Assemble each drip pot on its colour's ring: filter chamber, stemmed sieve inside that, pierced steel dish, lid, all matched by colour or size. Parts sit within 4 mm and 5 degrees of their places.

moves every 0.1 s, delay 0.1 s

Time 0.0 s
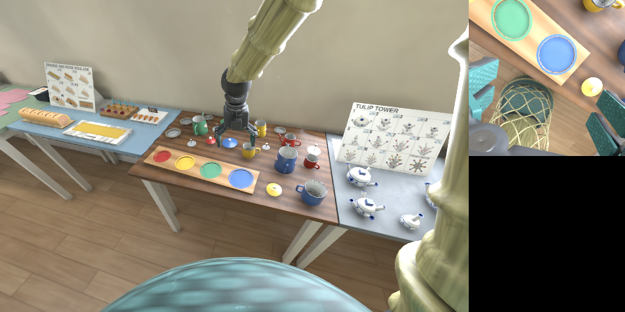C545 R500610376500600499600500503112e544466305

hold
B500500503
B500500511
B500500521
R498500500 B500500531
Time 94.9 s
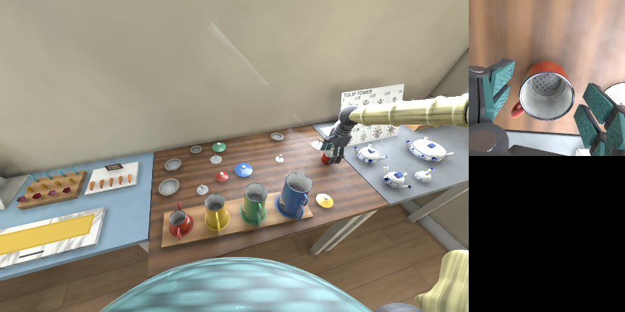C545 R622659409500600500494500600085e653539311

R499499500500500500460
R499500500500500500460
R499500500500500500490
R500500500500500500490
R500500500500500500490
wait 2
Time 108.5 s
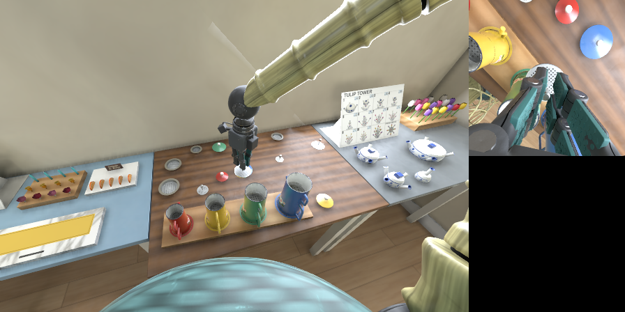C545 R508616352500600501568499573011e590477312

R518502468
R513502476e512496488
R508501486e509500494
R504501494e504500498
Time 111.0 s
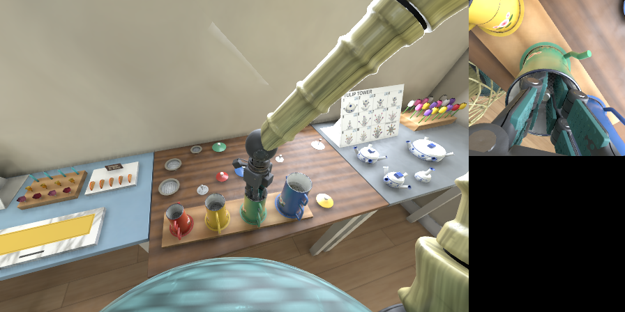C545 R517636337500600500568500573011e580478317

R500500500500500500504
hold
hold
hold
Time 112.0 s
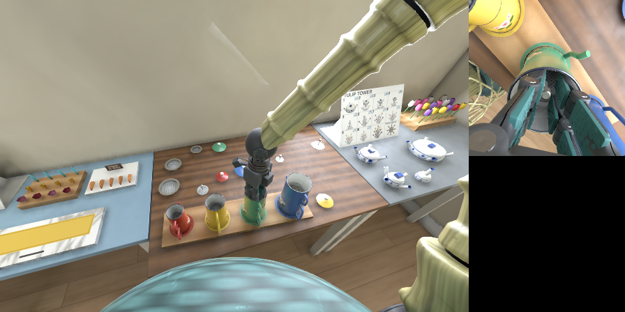C545 R517633337500600500568500573015e584476314

R505474504e530498484
R510478510500500500540e533503487
R519488519499500500540e531507492
R526496526499500500540e530511497
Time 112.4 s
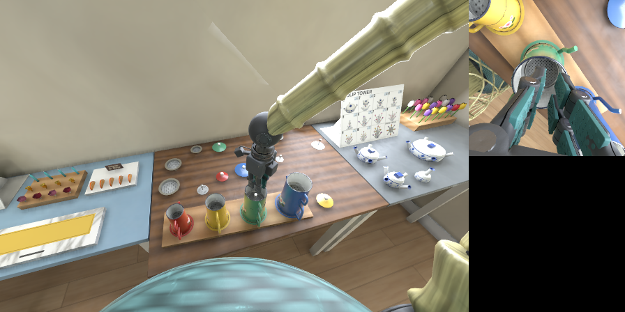C545 R520622341500600501568500573020e597477308

R531499533500500500527e532514499
R535500537e532516499
R537502537e530517500
R537503538e527517500
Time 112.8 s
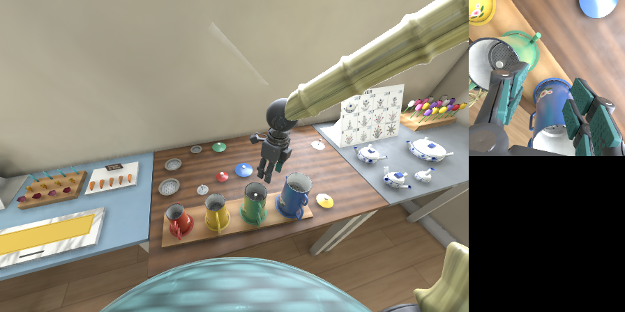C545 R535622355499600500568501573056e612484308

R536505538e523517502
R537509537e520519505
R536512538e517519507
R536514538e515520508
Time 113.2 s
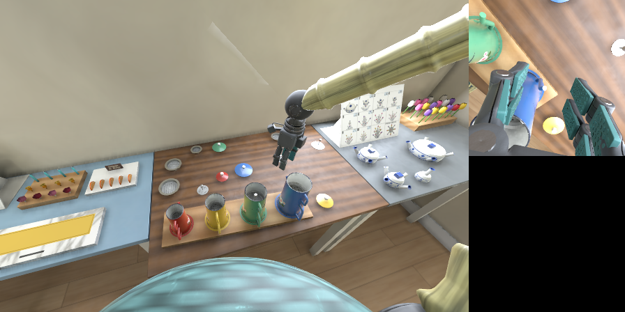C545 R551625372499600499568501573056e622494310

R536514538e514521509
R536514537e513521509
R536514537e511521510
R536514538e510522511
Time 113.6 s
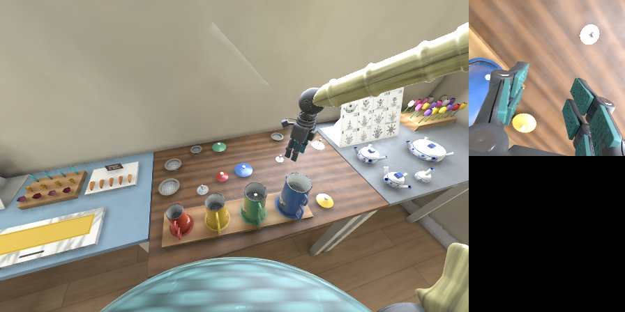C545 R568632388499600499568501573056e629503313

R536514538e508522511
R536514538e507522512
R535514538e505523513
R535514538e503523514
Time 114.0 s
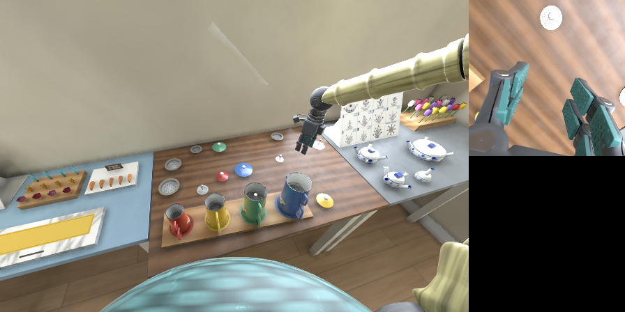C545 R584638405499600499568501573056e632514319

R536515538e503524514
R536514538e501524515
R535514538e499526516
R534513538501499499500e498527517
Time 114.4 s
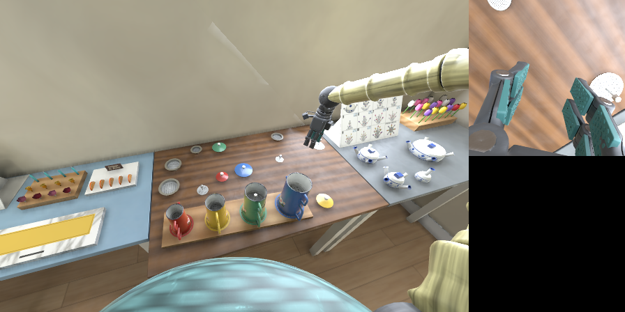C545 R601645421499600499568501573056e633526325

R533513537
R532512535
R526510529
R518507522
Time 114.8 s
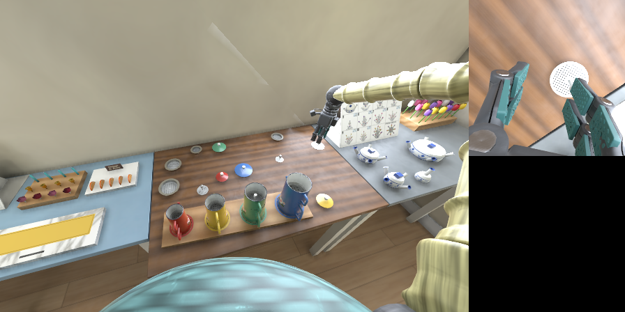C545 R616651436499600499568501574056e631537333

R509504513
R503501506
hold
R499499501
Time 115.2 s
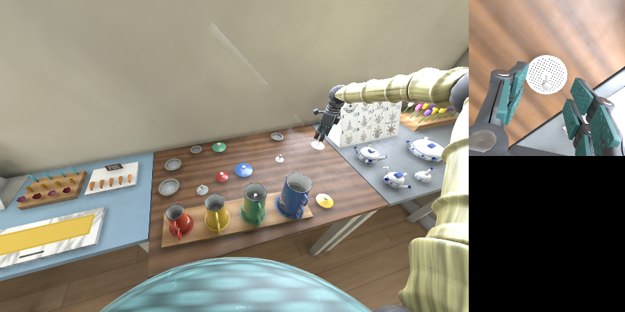C545 R621653441500600499568501574056e630540335

hold
hold
R498501500500500500472
R497504500500501500500
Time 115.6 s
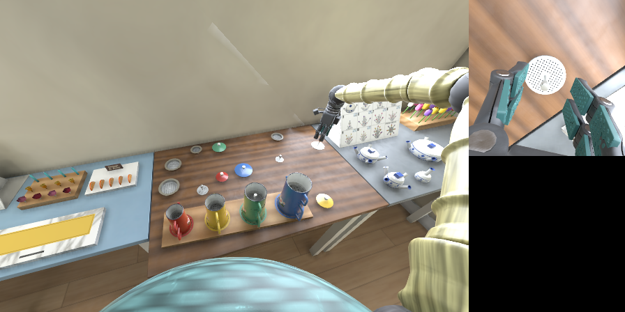C545 R620653442500600500568500574056e630540335

R497509501
R498512501
R498511500501500500500
R499507499
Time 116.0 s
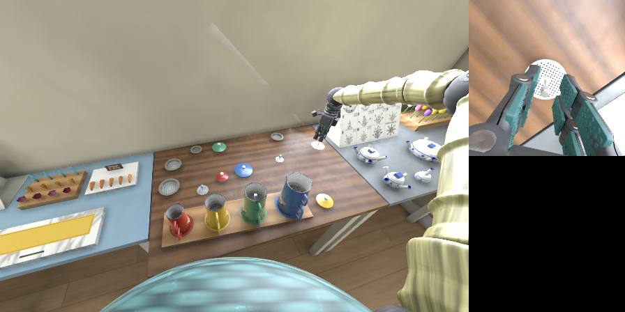C545 R620657442500600500568500573028e629543336

R500502499
hold
R499499500500500500481
hold
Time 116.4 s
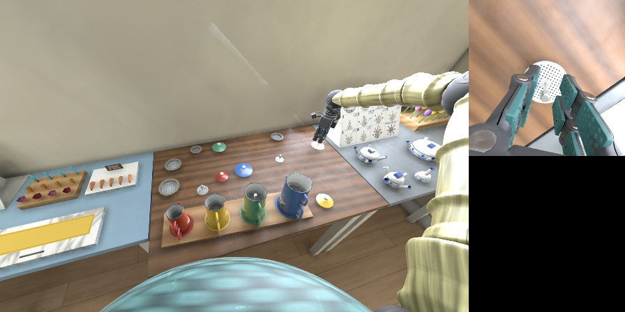C545 R620658442500600500568500573028e629543336

hold
hold
R500499500500500500497
R500499500500500500497
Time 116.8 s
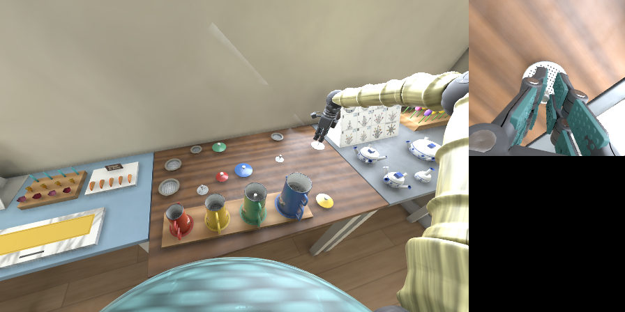C545 R620658442500600500568500573011e629543336

R499499500500500500497
R499499500500500500497
R499499500500500499497
R499499499500500499497
R499499499500500500497
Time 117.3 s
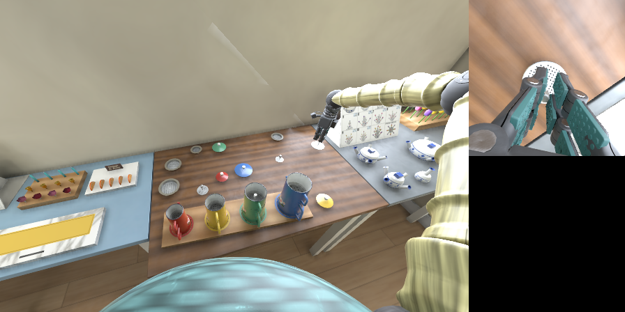C545 R619658442500600500568500573011e629543337

R500499500500500500497
R500500500500500500497e502503499
R499500500500500500497e503503498
R500499499500500500504
